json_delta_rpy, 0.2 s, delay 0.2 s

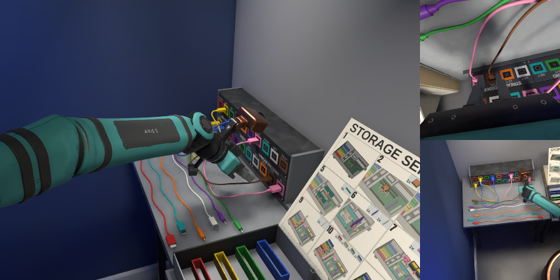R 725 -287 82, 43 -57 -70, 80 60 0, 26. Camera -97 -401 641, 85 23 -48, 27 -96 2

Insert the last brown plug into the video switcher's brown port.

{"arm": {"position": {"x": 4.8, "y": 5.8, "z": 30.1}, "rotation": {"roll": -0.1, "pitch": 0.0, "yaw": 1.5}}}
